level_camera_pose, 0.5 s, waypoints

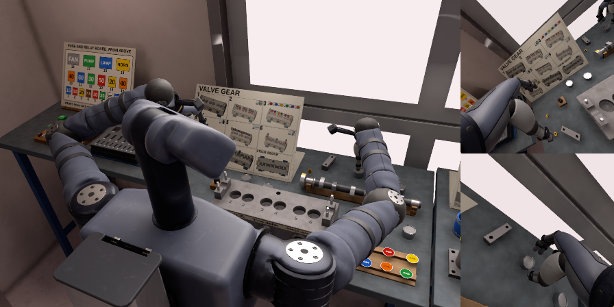R 379 810 1035, 0 100 0, 41 0 91, 42, tips 15 18 124, 24 75 125, 6 75 125, -10 40 66, -21 39 59. L -159 612 959, 0 100 0, -42 0 -91, 96, tips 15 11 123, 23 -106 124, 6 -105 125, -10 -40 66, -21 -39 60. Base. Camera 874, -5 58 81, 100 8 0
R595702509500600500541500591042t500500500i500500500m500500500r500500500l500500500 L460653490500600500458500409096t500500500i500500500m500500500r500500500l500500500 B500500500

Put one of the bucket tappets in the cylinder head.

R595711509500600500541500591041t500502500i500499500m500499500r500500499 Lt500501500
